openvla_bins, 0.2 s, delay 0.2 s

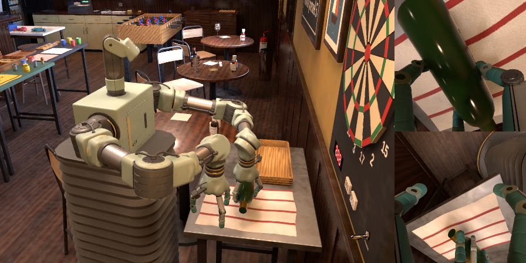R 56 264 1191, 1 90 43, -32 -40 86, 116, tips 0 -66 147, 57 33 147, -57 33 147. L 188 240 1415, 4 83 56, 98 7 -18, 77, tips 0 35 149, 43 -33 149, -40 -30 148. Base. Camera 876, -1 -90 -43

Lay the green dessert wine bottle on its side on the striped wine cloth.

128 128 128 128 128 128 207 128 128 128 128 128 128 128 128 128 128 128 128 128 129 128 111 128 128 128 128 128 128 128 128 128 128 128 128
